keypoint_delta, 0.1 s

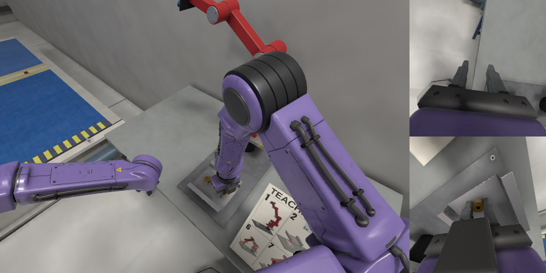R 74 678 317, 0 100 0, -89 0 -46, 27. L -212 581 328, -28 86 43, 65 -16 74, 42. Base. Head -18 48. Camera 747, 0 74 67, 100 0 0

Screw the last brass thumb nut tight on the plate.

R500499500478500483523500518 L500500500 B500500500 E501500
